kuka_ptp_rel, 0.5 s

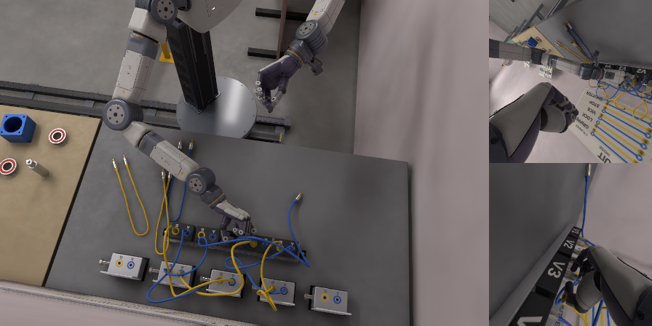R joints 26 58 -31 78 16 -17 -27, 682 -549 63, 64 -67 -38, 72 69 0, 10, tips 16 30 106, 18 65 108, 6 44 68, -10 42 59, -22 40 54. L joints 102 10 -99 86 -22 18 5, 539 -250 332, 54 -84 4, 72 48 50, 0, tips 14 -46 122, 22 -51 126, 4 -49 125, -13 -51 122, -28 -53 109. Torso joints 707. Base. Camera 838 -680 1184, -26 28 -92, 75 67 -1

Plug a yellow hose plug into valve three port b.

R: PTP_REL {A1 -6.50, A2 1.76, A3 5.92, A4 10.27, A5 -3.41, A6 -6.37, A7 3.56}
R: GRIP(54.5)
R: SET_thumb({thumb_x -0.3, thumb_y -30.5, thumb_z 18.1})
R: SET_index({index_x -2.1, index_y 30.8, index_z 17.5})
R: SET_middle({middle_x 0.0, middle_y -0.4, middle_z 4.8})
R: SET_ring({ring_x 0.1, ring_y 0.2, ring_z 3.1})
R: SET_little({little_x 0.1, little_y -0.8, little_z 2.9})
L: GRIP(0.5)
